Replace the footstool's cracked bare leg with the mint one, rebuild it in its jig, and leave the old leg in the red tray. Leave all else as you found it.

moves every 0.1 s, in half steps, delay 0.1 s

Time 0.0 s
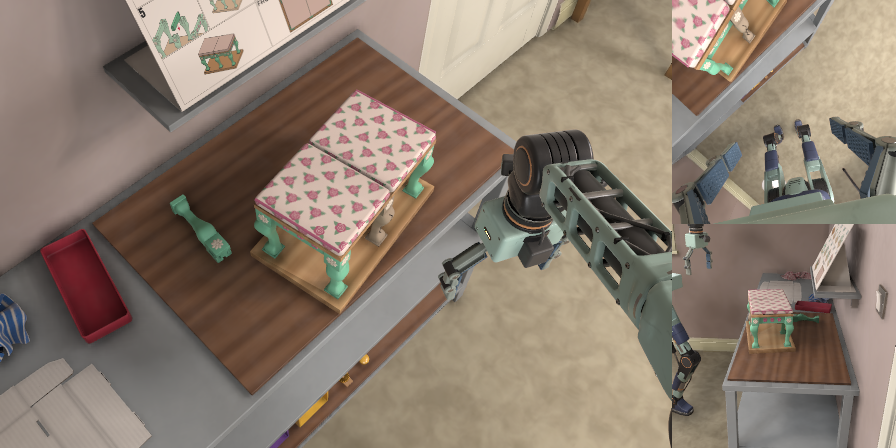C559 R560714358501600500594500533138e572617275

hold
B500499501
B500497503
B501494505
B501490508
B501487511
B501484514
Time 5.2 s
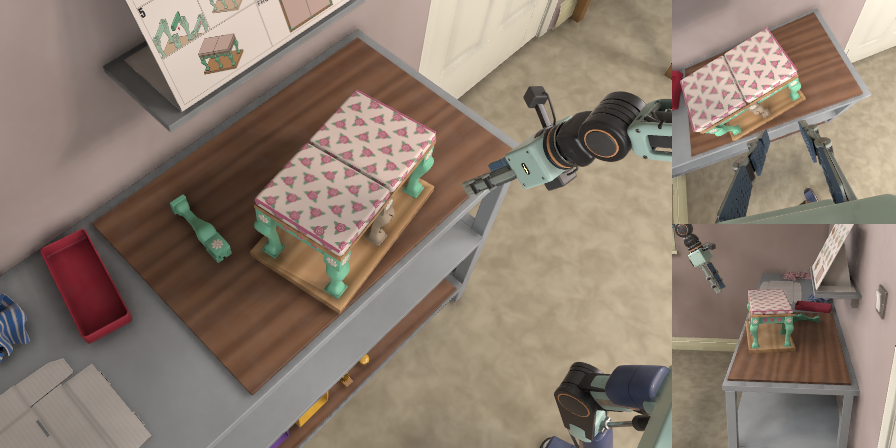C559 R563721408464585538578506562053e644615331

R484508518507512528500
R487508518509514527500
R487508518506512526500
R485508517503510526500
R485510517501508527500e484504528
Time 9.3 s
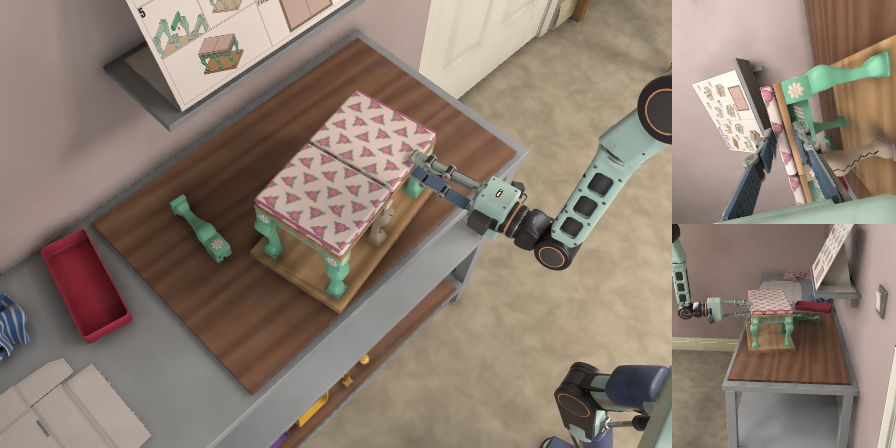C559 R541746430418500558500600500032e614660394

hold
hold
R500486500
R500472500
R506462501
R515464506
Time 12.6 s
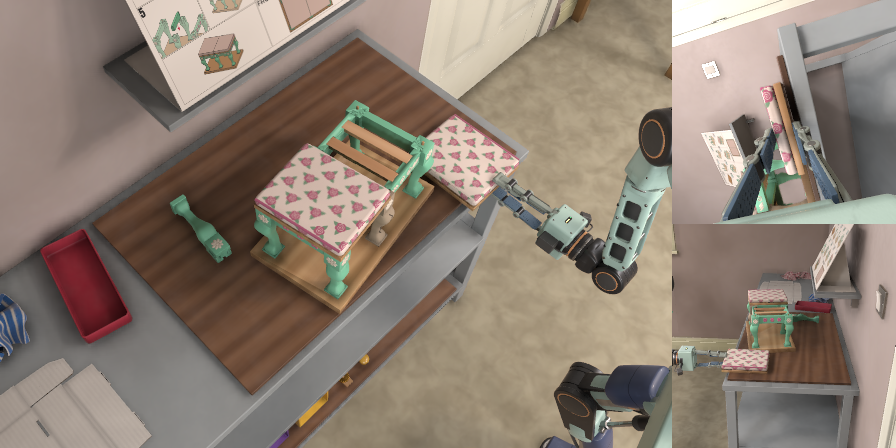C559 R591789448429500571500600500032e637702414

R500510500
R500512500
R500498500
hold
hold
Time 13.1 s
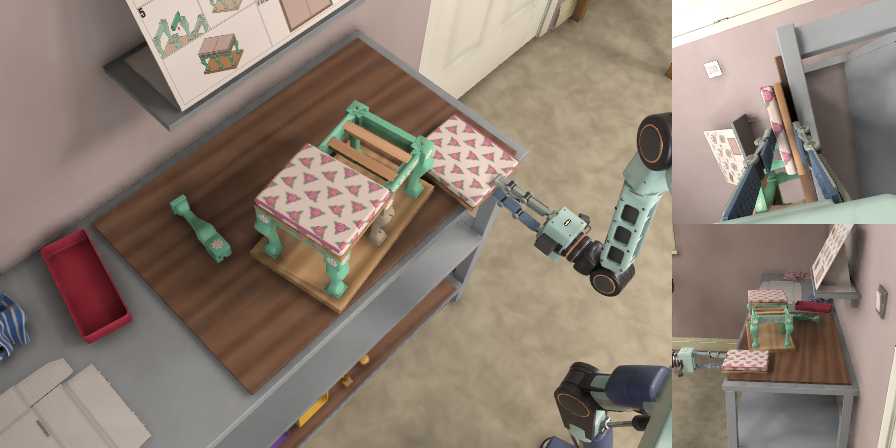C559 R591790448430498571499600502032e637704414

hold
hold
hold
R500500500497500500521
hold
hold
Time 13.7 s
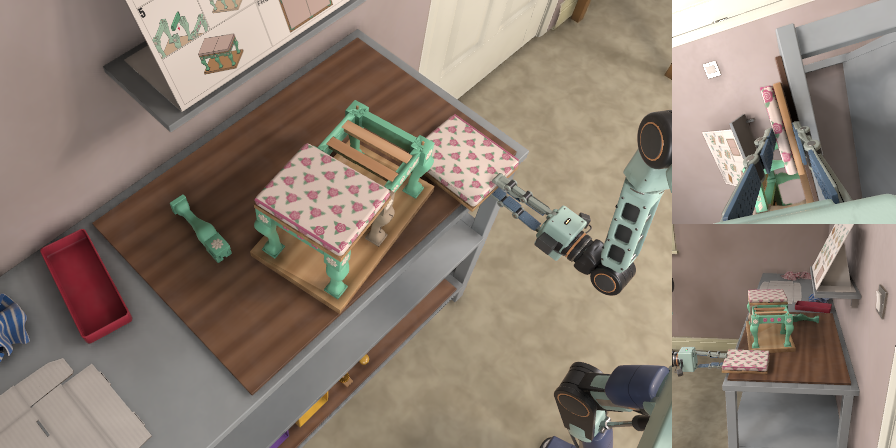C559 R591789448430499571500600501033e637704414

hold
R502500499
hold
R505500496
R514502486e521502504
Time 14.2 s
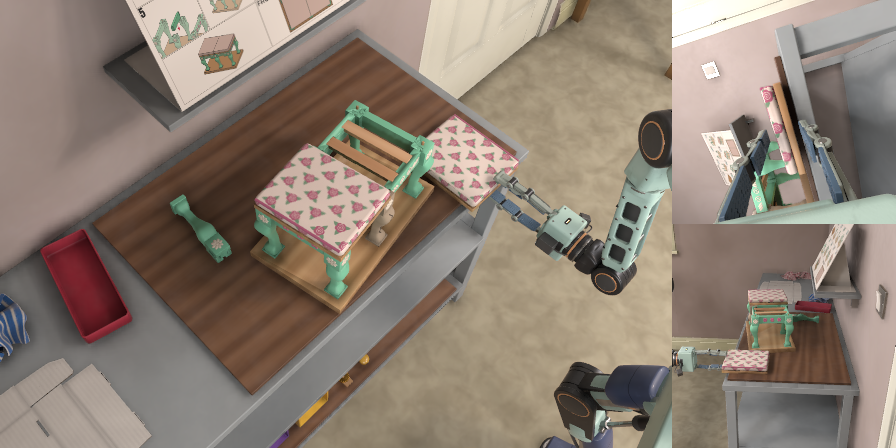C559 R591789448430500571500600500053e637703414

R520500474e543504506
R514492466e548502505
R495484458e544496503
R464472452500498500500e545490502
R439460446500496500500e540484501
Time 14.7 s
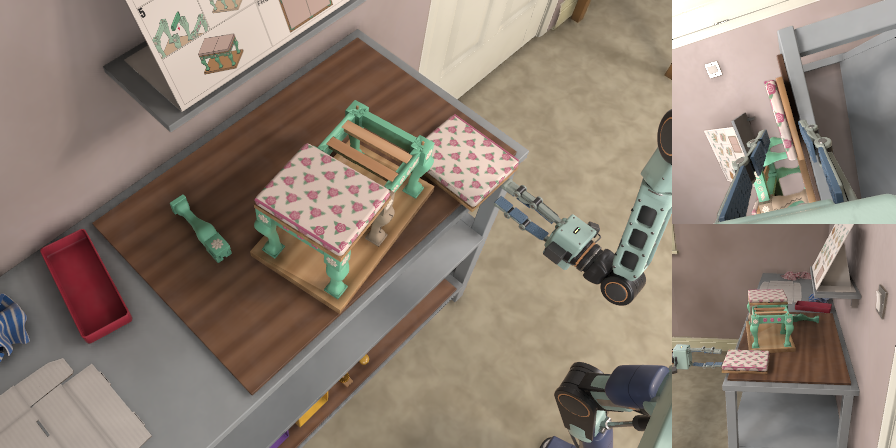C559 R593788441430500571500600500053e646704415

R422450442500494500500e500476500
R416446437500492500500
R412446432500490500500
R413446434500490500500
R413446434500490500500
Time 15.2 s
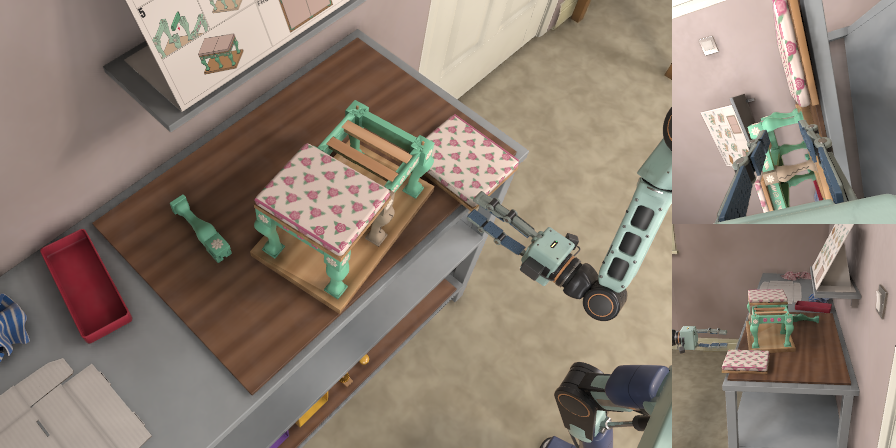C559 R573775424426501567500600499053e644698415

R413446434500490500500
R415446433500490500500
R416446434500492500500
R413446434500492500500
R416448434500492500500
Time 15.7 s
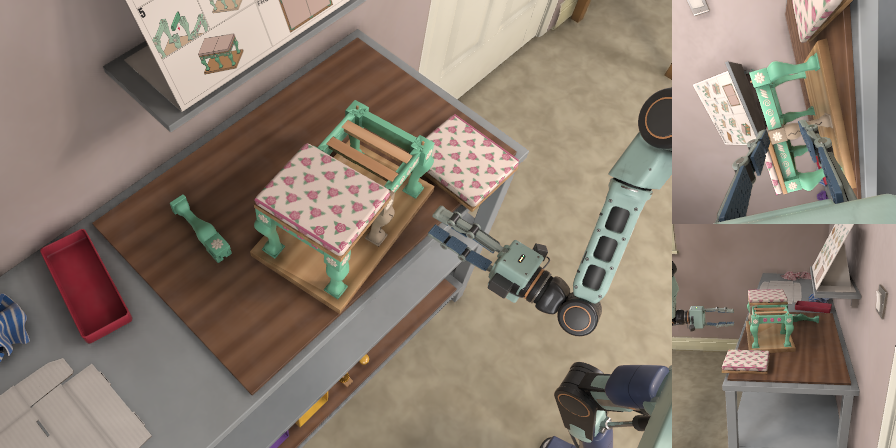C559 R549760406421501562501600499053e630691412

R420450439500492500500
R429456450
R439468472
R452482492
R470492501
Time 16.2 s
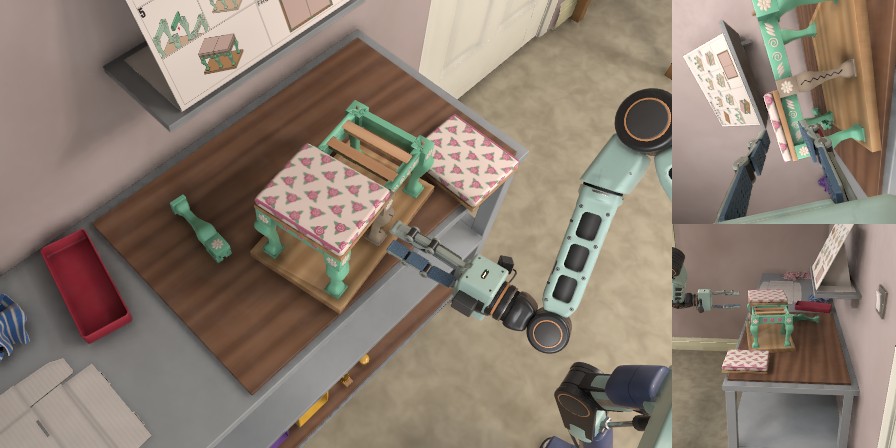C559 R529747392419502558501600499053e617686406

R484498505
R494500505
hold
hold
R489498512500498500500
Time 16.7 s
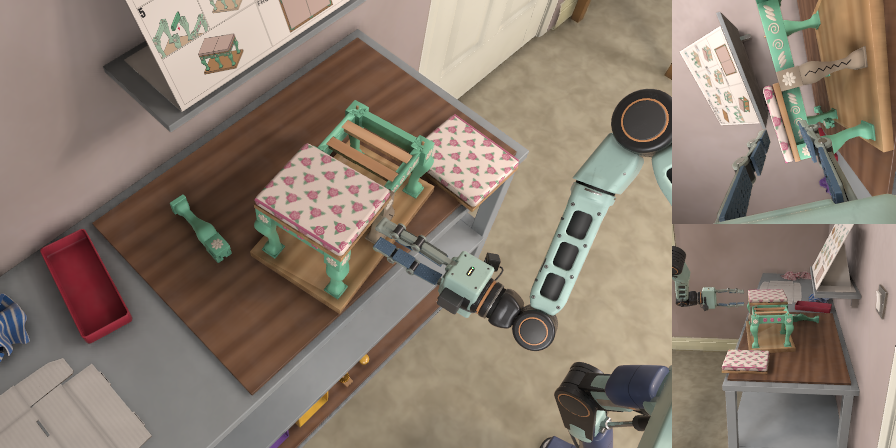C559 R524746393418501558501600499053e615685406

R474496521
R470496524
R474498519
R483500511
hold
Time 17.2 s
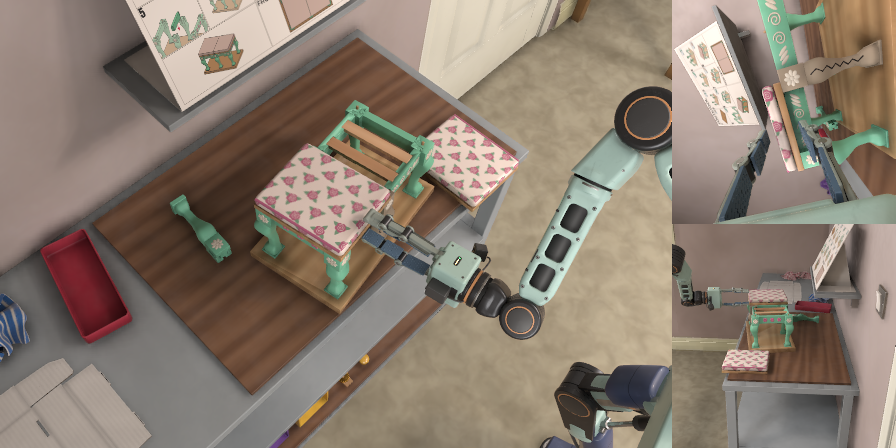C559 R518746397418501557501600499053e616684405

hold
R503500500500500500460
R501500502500500500460
R500500500500500500460
R500500500500500500460
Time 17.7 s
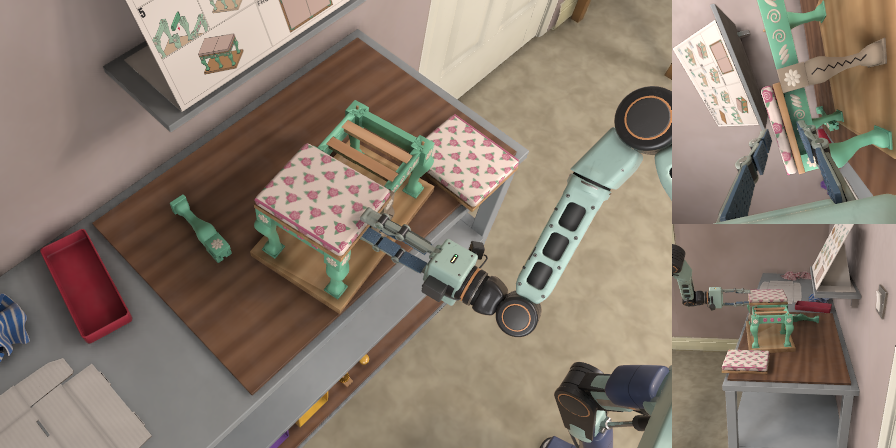C559 R518746398418501557501600499042e616684405

R500500500500500500464
hold
hold
hold
R500486500
R499474498
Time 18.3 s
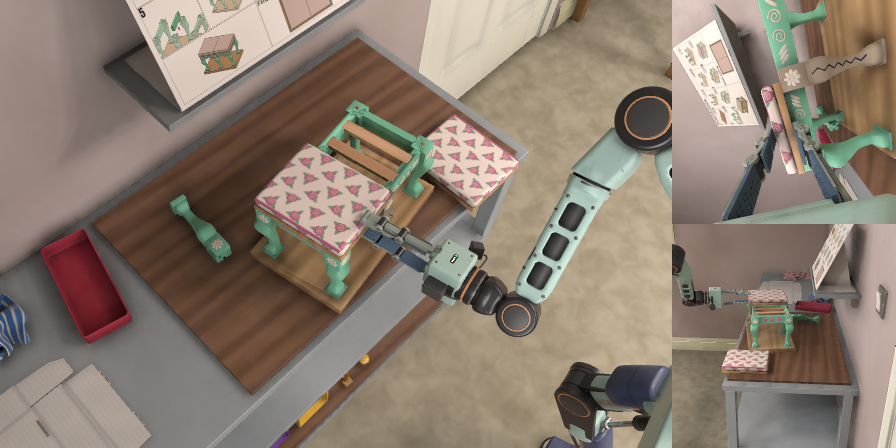C559 R518746398418501557501600499032e616684405

R499464496
R496466488
R485476471504500505500
R471488449503502503500
R457496421501506502500
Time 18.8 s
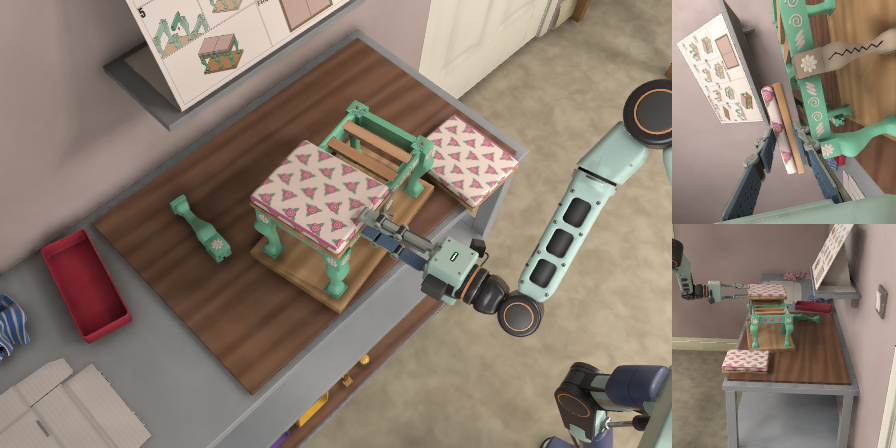C559 R515739393418502557501600499032e616678404

R449496402501510502500
R445500393501512502500
R443500391503512503500
R443500391503510503500
R446500395501510502500
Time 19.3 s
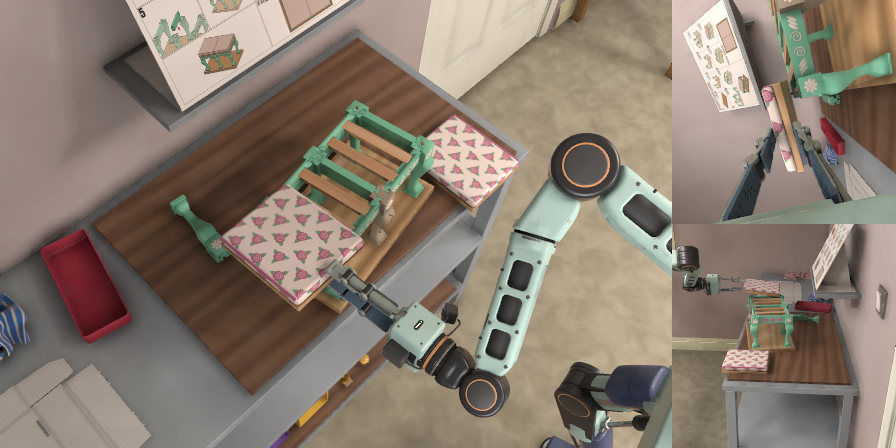C559 R501738366425501567501600499032e589690389

R456512410501506502500
R466528430
R479556458501498502500
R488582479
R495606491
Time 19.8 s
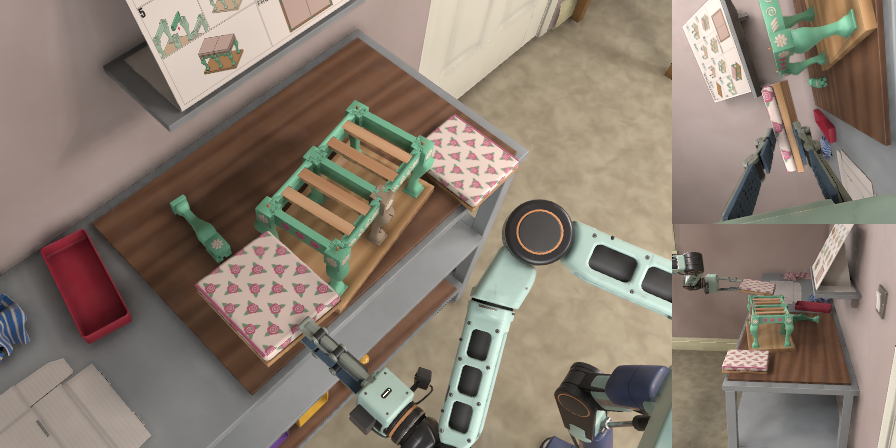C559 R491748347429501570500600499032e572701368

R499614498
R500618500
R503616500e499586470
R502598499e504574476
R502574499
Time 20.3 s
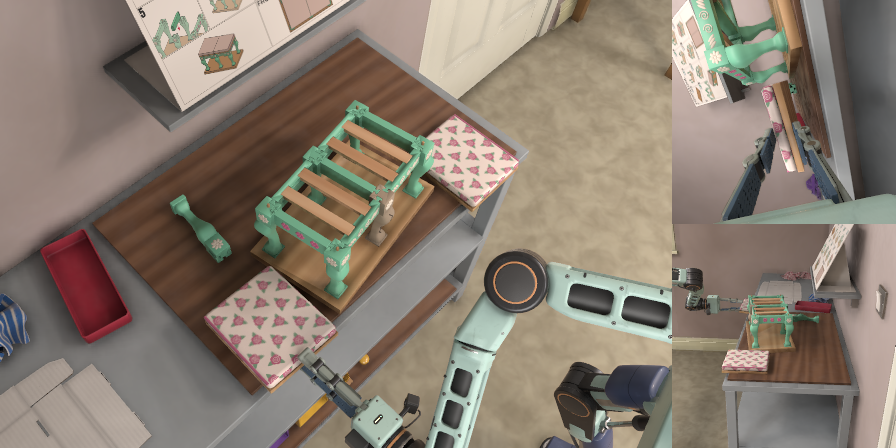C559 R491779347429501570500600499032e570722360

R501544502
R501526502500500500500
R500512500497500497500
R499506498497502497500
hold
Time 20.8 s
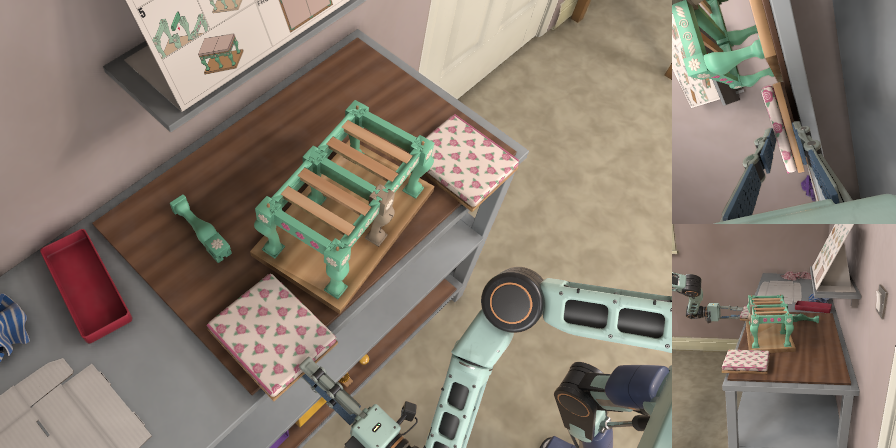C559 R491788347429500570500600500032e571731357

R500502500
hold
hold
R500504500
R500508500
R500510500
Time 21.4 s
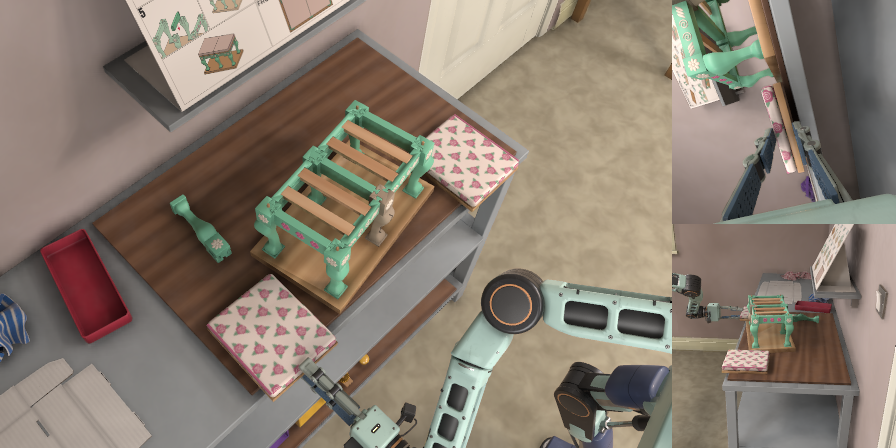C559 R491788347429500571500600500032e570731356

R500512500
R500500500500500500500
R500500500499500498500
hold
hold
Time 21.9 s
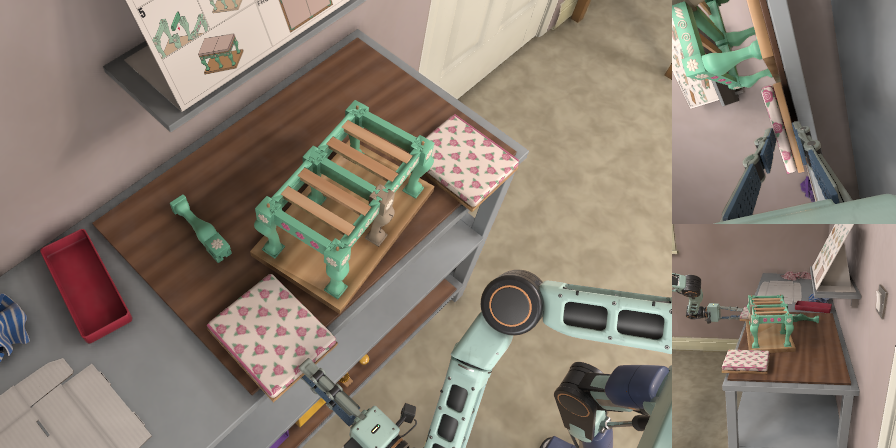C559 R491789347429500571500600500032e570732356

hold
hold
R500500500499500498521
R500500500496500498500
hold
hold
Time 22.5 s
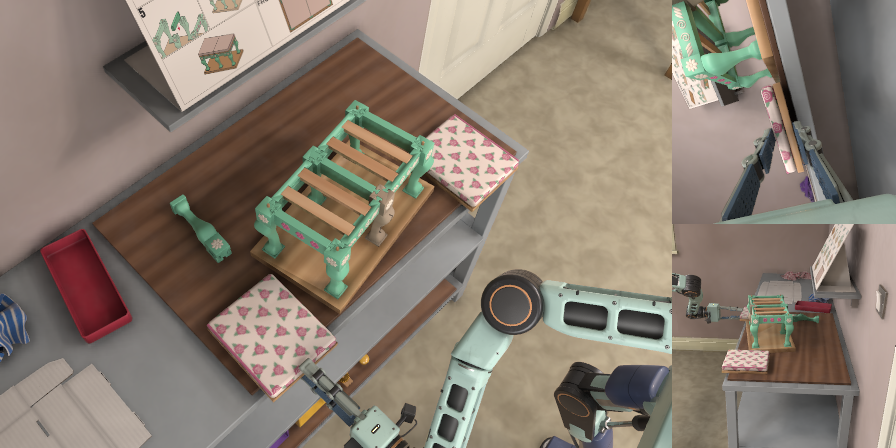C559 R491789347429501571500600499039e571731356

hold
hold
R502500499
R512500490
R525500480500498500485
R532492482497496497500
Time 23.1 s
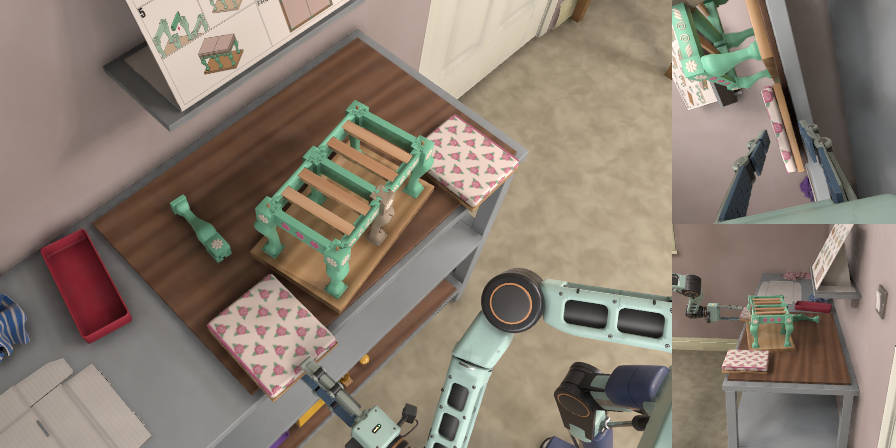C559 R492789346429502571501600498053e571731356

R533480496494492492500
R528468516492478483500
R522462531491466476500
R519462536496458470500
R518464532504452463500
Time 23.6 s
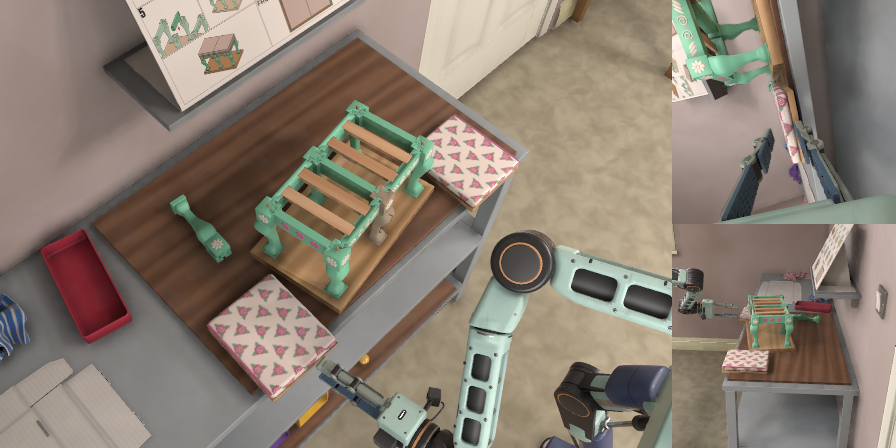C559 R500783346420514558513599494038e575718371

R519464531514450460500
R521464532523448456500
R521462532531448452500
R522458534534448450500
R524460537534454450500
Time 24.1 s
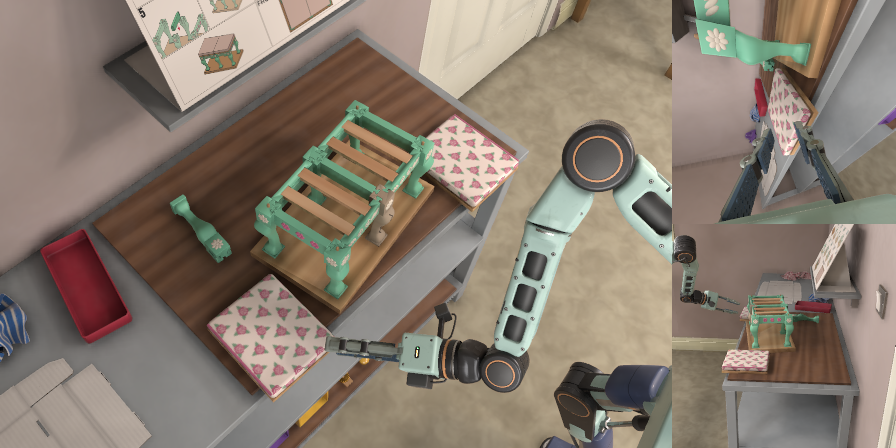C559 R505773355412542522546585524038e593675387

R524458537532460451500
R523458535527466450500
R522458534523470448500
R519458531516474453500
R514458524510478458500
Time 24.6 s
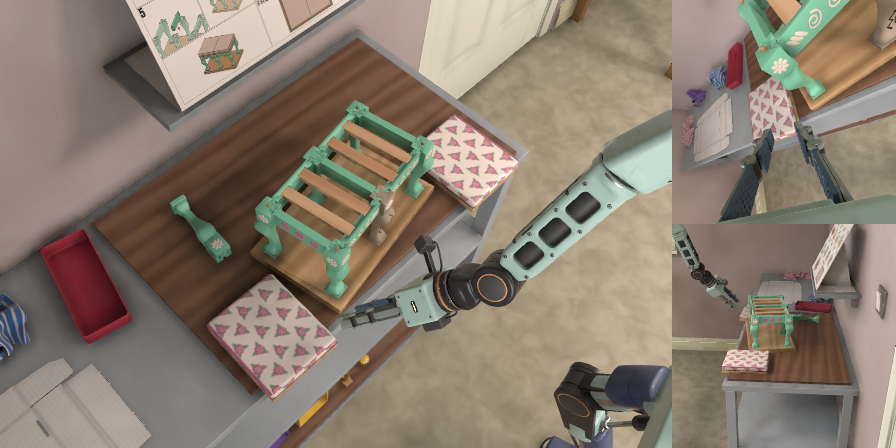C559 R513762365434575509562547563038e608637366

R514458527506482457500e481470387
R515454529504482453500e476490419
R522454534503482449500
R523454535499482447500
R526452538498486450500
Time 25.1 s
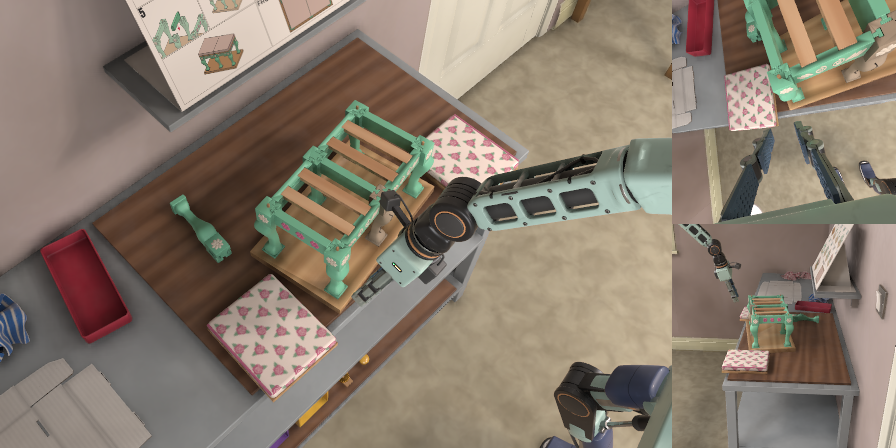C559 R518749373468595503561517578038e604630342

R527444543498490456500
R524446540499494467500
R518458532
R511478520502502496500
R505492509
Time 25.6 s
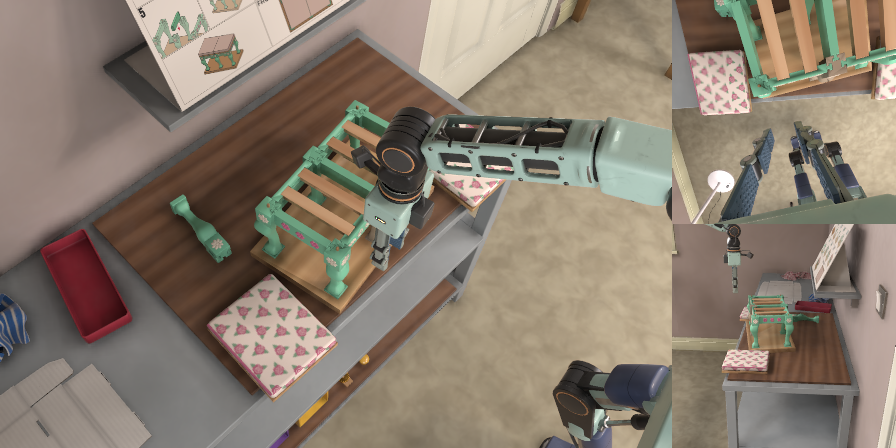C559 R524735382500600500557499582038e598635345

hold
hold
hold
R500500500 B501500500
B508499500
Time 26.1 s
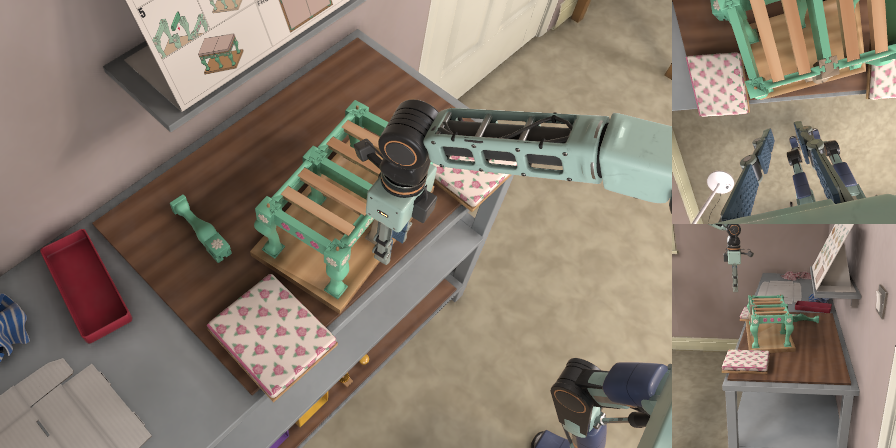C559 R525733384501600501557499582038e598635345

B522498500
B537497499
B549496499
B555495499
B557495499
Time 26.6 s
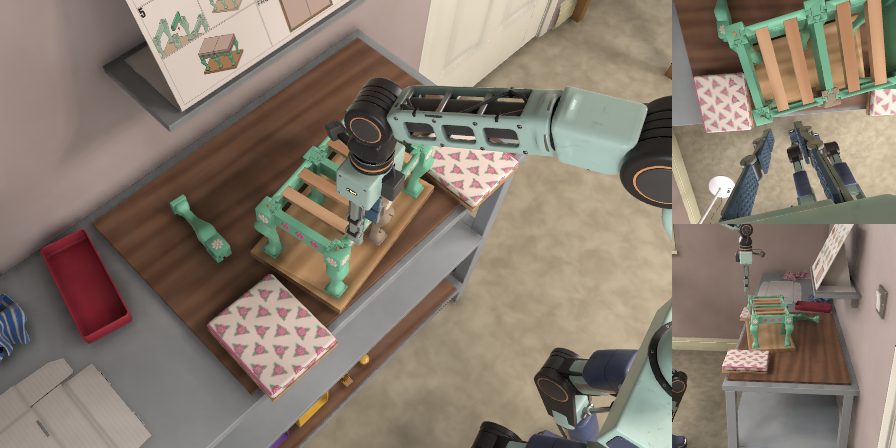C559 R512733395501600501558498582038e587635354

B553496499
B545496499
B532497500
B516499500
hold
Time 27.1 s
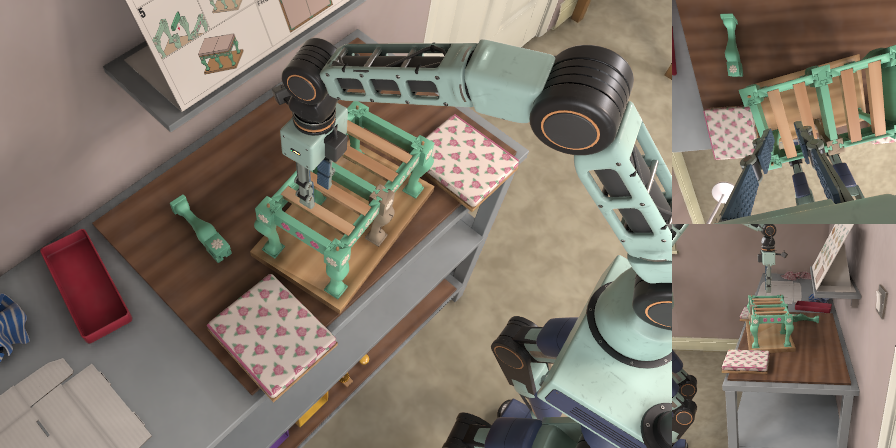C559 R493734412501600501558499582038e567635371

hold
hold
hold
hold
R500502500
R497512497498500501500
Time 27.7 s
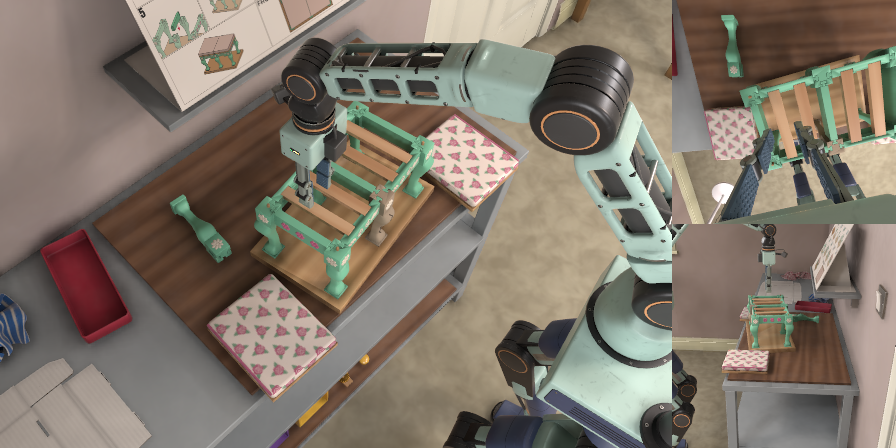C559 R493733411501600501558499582038e566635371

R497524493498498501500
R498528494498498501500
R497524497
R500516500
R500508500
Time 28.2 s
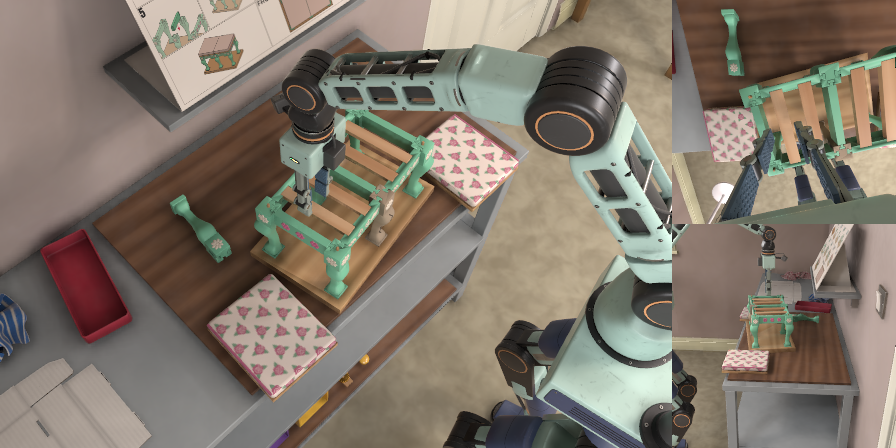C559 R493739410500600500557500582038e565636372

hold
hold
R506514501
R513526500500502500500
R510532500
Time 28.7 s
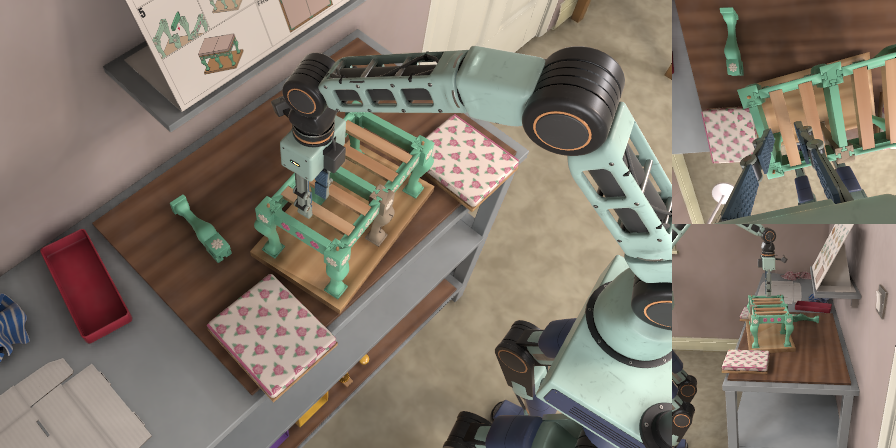C559 R493741410500600500557500582038e565637372

R504528499
R502518499
R500506500
hold
R500500500500500500462
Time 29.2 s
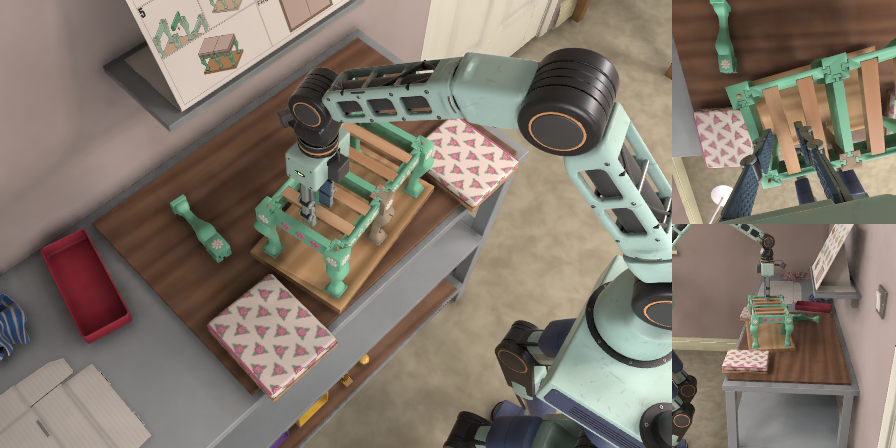C559 R494747410500600500558500582038e564638373

hold
hold
hold
hold
hold
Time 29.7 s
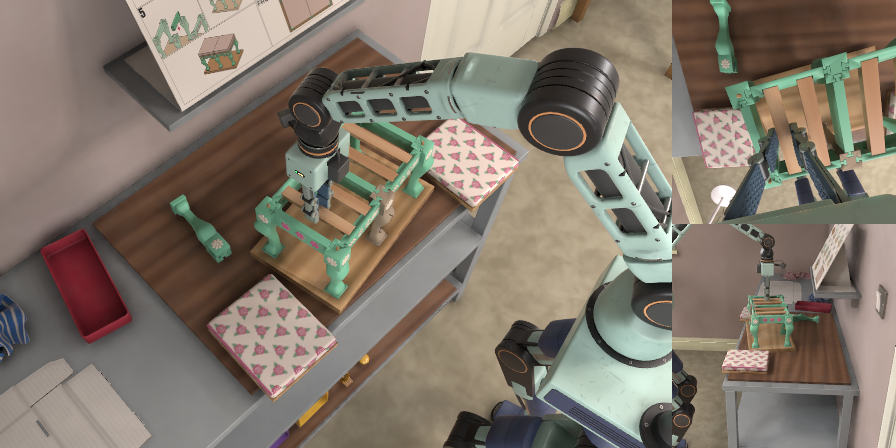C559 R494747410500600500558500582022e564638373

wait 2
R500484500
R500468500
R498462494
R492468484
R481480461500502500500
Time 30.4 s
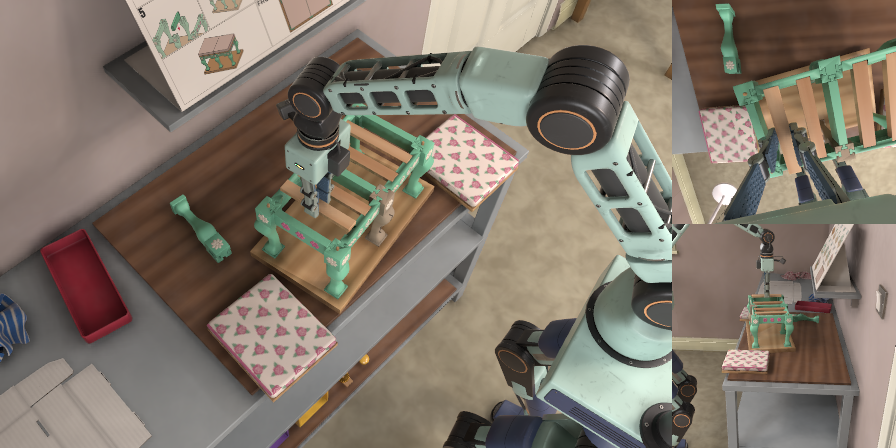C559 R494741409500600500558500582022e566636372

R471490436500506500500
R461498411500512500500
R453500394500516500500
R450502388500518500500
R451506393500518500500
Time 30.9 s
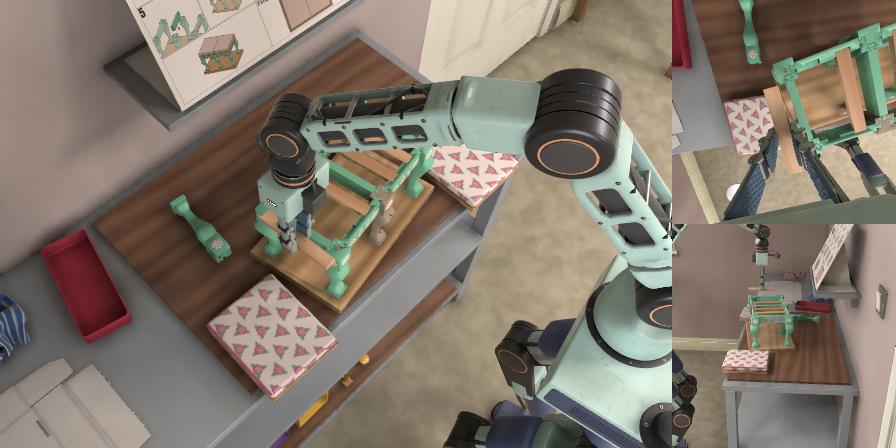C559 R484738387500600501566500575022e563636364

R458522408497514500500
R467540424497510500500
R477566449
R488588469
R494606487
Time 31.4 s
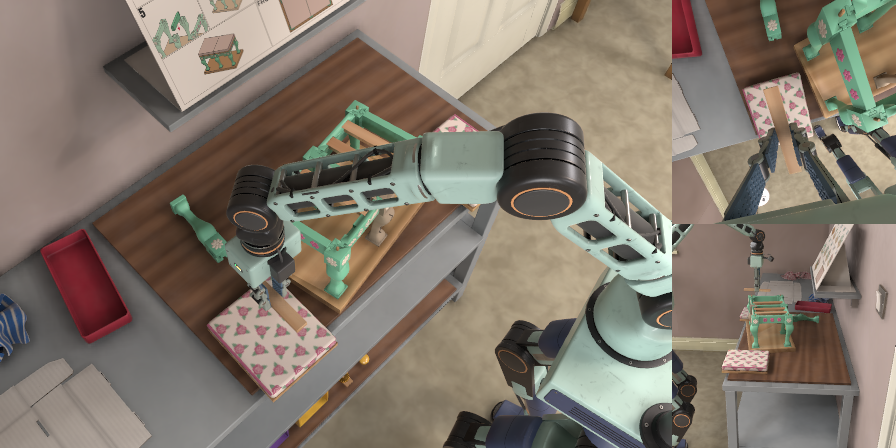C559 R475750367501600500573499569022e554643355

R499612496
R501598502
R501574502501500502500
R501546502
R500522500
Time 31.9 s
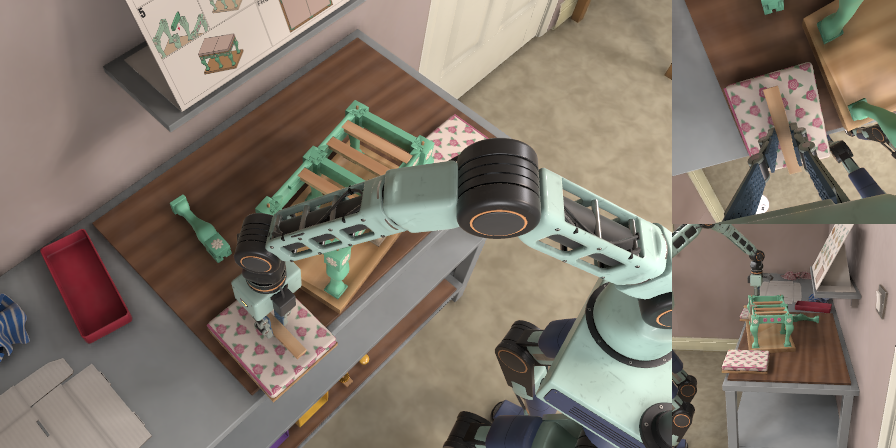C559 R475775366501600500573500569022e546654355

R501508502
hold
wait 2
R498502501
R498506501
R500510500
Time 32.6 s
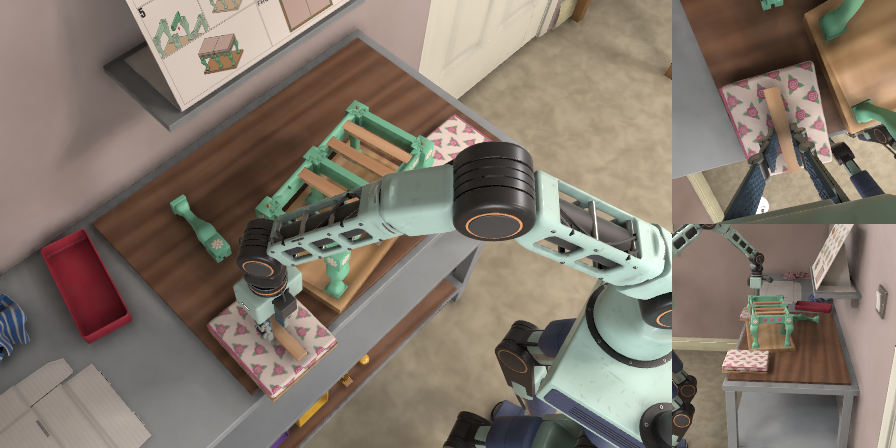C559 R475777366500600500573500569022e544655355

R502510499
R502510499
R500510500
R500510500
R500500500
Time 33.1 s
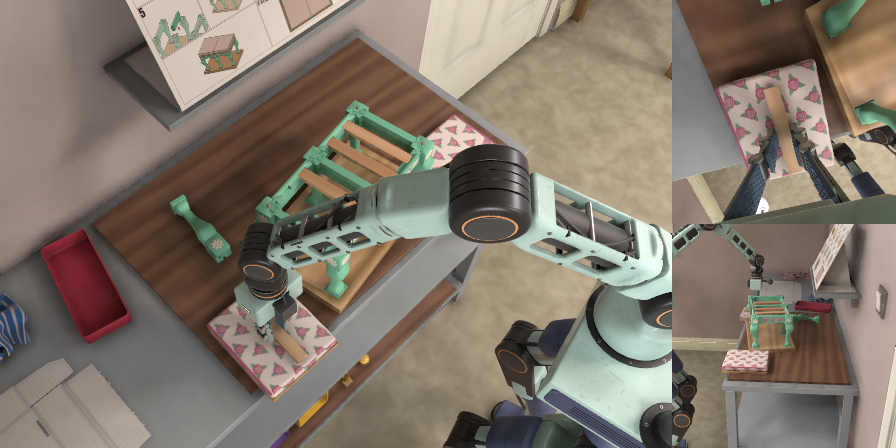C559 R475779366500600500573500569022e544656355

hold
hold
hold
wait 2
R500500500500500500516
hold
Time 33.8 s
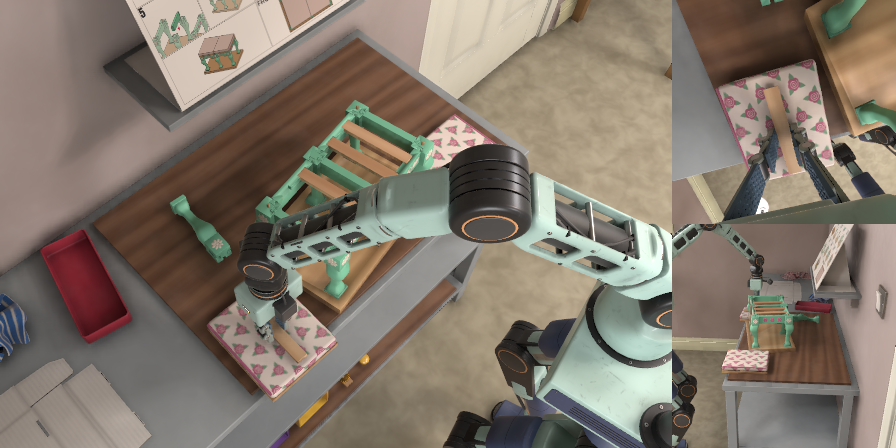C559 R475779366500600500572500569022e544656355

hold
hold
R500498500
R500482500
R500458500
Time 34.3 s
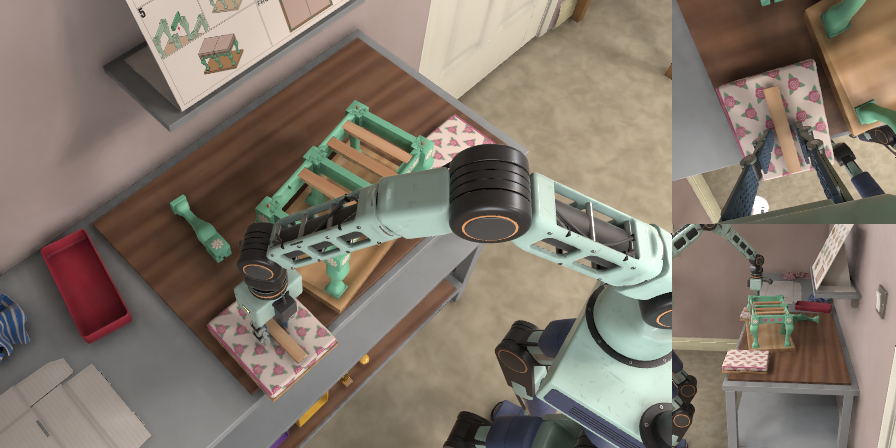C559 R475779366500600500573500569038e544656355

R500426500
R500402500500498500500
R500388503500494500500
R503386507500492500500
R510400522499492498500
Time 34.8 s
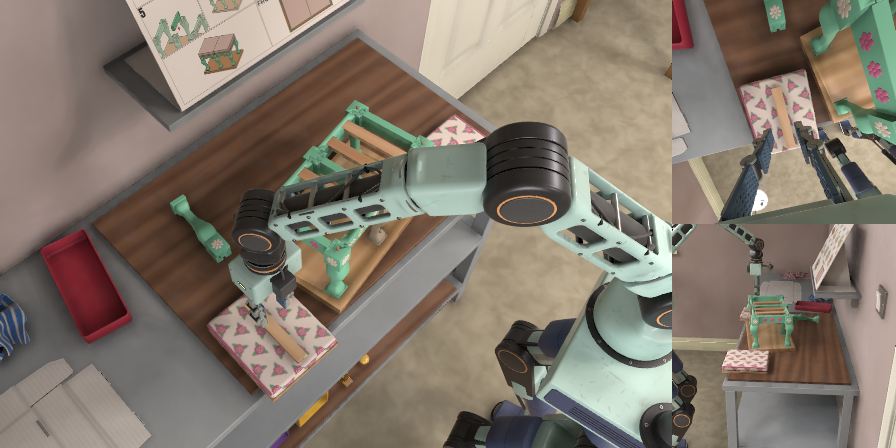C559 R475755367499600500571500571038e551646354

R520418540499492498500
R530444563500490500500
R539464579500490500500
R547484596500492500500
R551496608499492498500
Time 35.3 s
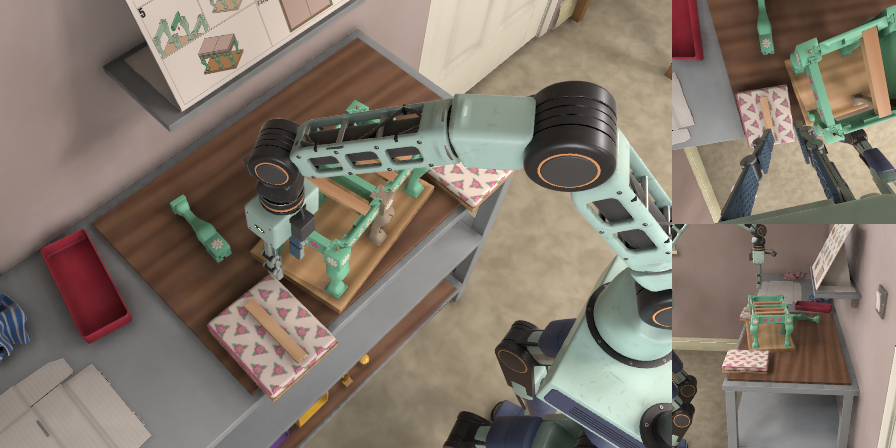C559 R483738382499600500564501577038e562637360

R555500612500492497500
R555500612502492499500
R553500606503492500500
R550502596
R537508573500498500500
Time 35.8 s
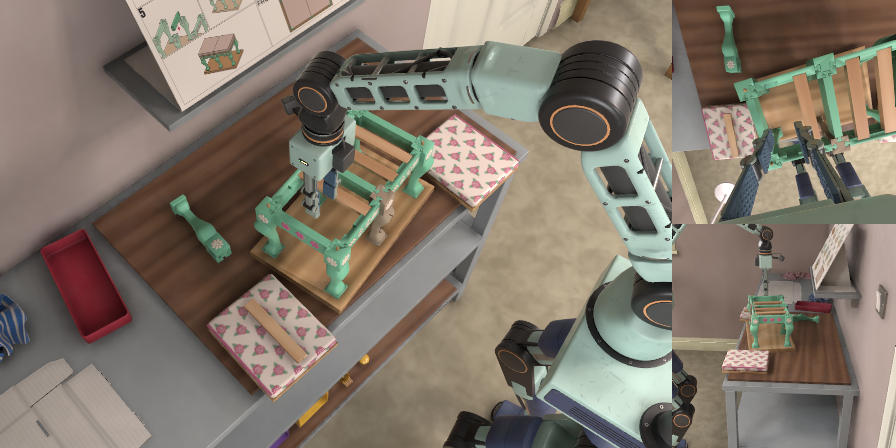C559 R498738411499600500559500581038e568634372

R522514546
R510516522
R503512507
R500508500
hold
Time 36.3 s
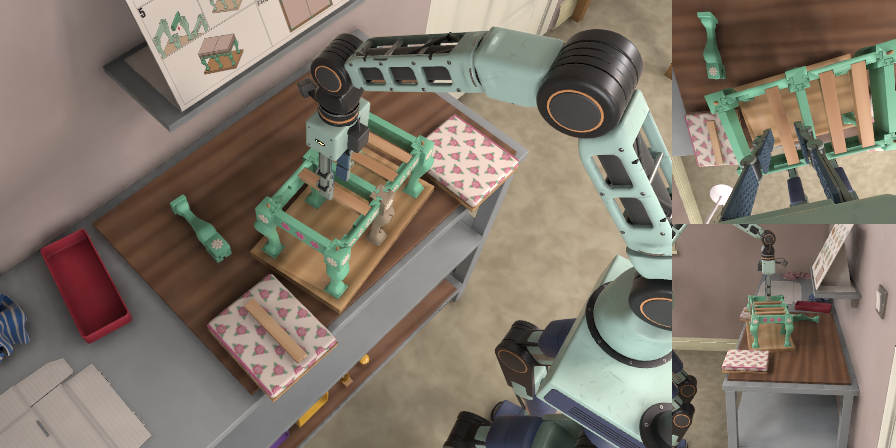C559 R502741420499600500558501581038e569635377

hold
R500500500
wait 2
R500510500
R500520500500498500500
R500524500
